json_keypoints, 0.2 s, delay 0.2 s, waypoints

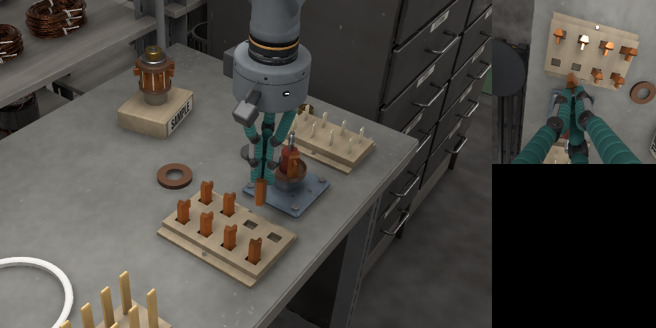R 562 203 101, 0 0 -100, 64 77 0, 6. Camera 247 849 689, 37 -69 -62, -86 -50 4
{"arm": {"points": [562.1, 203.2, 221.4, 553.8, 193.3, 101.4, 570.7, 213.6, 101.4]}}

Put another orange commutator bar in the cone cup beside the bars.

{"arm": {"points": [563.7, 191.5, 221.8, 565.6, 181.9, 101.8, 562.6, 201.6, 101.8]}}
